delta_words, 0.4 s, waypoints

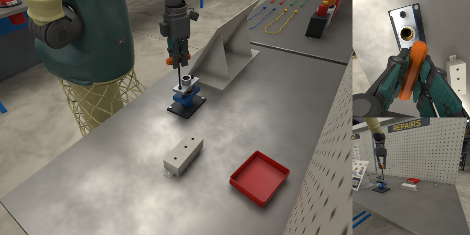R -14 375 696, 0 100 0, 40 0 -92, 17. Base. Camera 1458, -4 67 74, 100 6 0

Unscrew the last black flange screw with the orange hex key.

R down 7 tipaway 0 close 17 B500500500
